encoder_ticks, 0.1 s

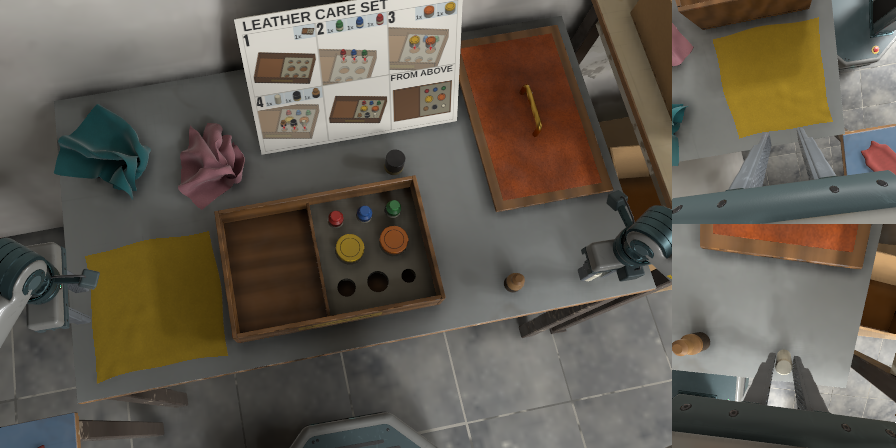R joints 112 82 -108 115 -86 92 -147, 463 -503 34, 0 0 -100, 0 -100 0, 29. L joints 109 67 -94 104 101 -101 -52, 540 444 129, 0 0 -100, -100 0 0, 45. Torso joints 518. Base. Camera 265 48 1264, 29 -6 -95, -17 -99 1
3325,2975,817,3358,1073,3097,379,29,3290,2811,982,3232,3194,894,1453,45,518,0,0,2048

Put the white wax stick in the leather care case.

3326,2978,818,3362,1070,3094,380,22,3290,2811,982,3232,3194,894,1453,45,518,0,0,2048
